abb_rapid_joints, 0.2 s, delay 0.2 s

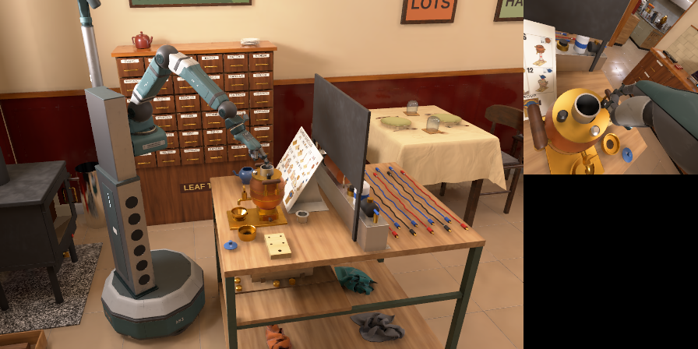R joints 73 33 93 18 16, 269 -600 277, 15 6 -99, 8 -100 -5, 0, tips 33 78 95, 29 110 121, 6 40 64. Torso joints 703. Base. Camera -712 -1845 974, 57 70 -43, 77 -64 -1
MoveAbsJ [72.9,33.5,93.4,18.0,15.8], vmax, fine, tool0;
g_MoveTo 0.0;
Set_thumb [32.7,78.3,94.6];
Set_index [28.8,110.2,121.4];
Set_middle [5.5,40.2,63.8];
Set_torso [702.8];
Set_base [0.0,0.0,0.0];

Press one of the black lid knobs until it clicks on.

MoveAbsJ [73.1,37.2,82.4,33.5,6.6], vmax, fine, tool0;
Set_thumb [32.3,78.1,94.6];
Set_index [28.7,109.9,120.8];
Set_middle [5.7,39.8,63.5];
